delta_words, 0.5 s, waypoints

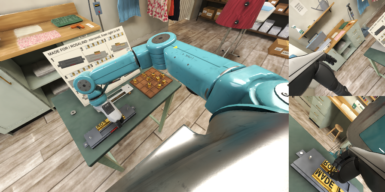R -131 476 228, -9 99 9, 71 12 -69, 14, tips 15 32 124, 23 61 125, 6 60 126. L -550 99 59, 0 100 0, 61 0 -79, 96, tips 15 12 123, 21 -106 124, 4 -106 125. Base. Head -38 52. Camera 519, 0 79 62, 100 0 0

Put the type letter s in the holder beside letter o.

R right 2 down 4 away 3 tipnear 5 tipright 5 close 13t501509497i499496498m500496498 L right 0 E501500
